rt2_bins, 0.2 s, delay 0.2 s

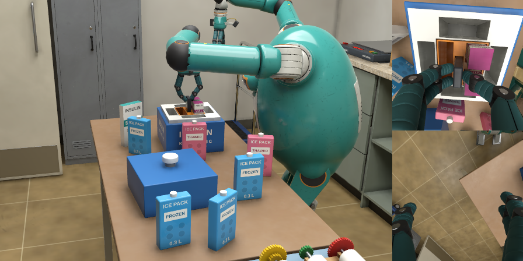R 371 -400 1096, 0 0 -100, 0 100 0, 126, tips 0 -75 146, 12 74 147, -12 74 147. L 401 40 989, 2 2 -100, -88 -47 -3, 11, tips 0 14 145, 12 -13 146, -12 -13 146. Base. Camera -54 1754 1504, 22 -91 -34, -97 -24 1

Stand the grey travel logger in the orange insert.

0 128 128 128 128 128 128 0 128 128 128 128 128 128 128 128 128 142 133 142 128 128 137 196 128 136 128 128 120 128 128 120 128 128 128 128
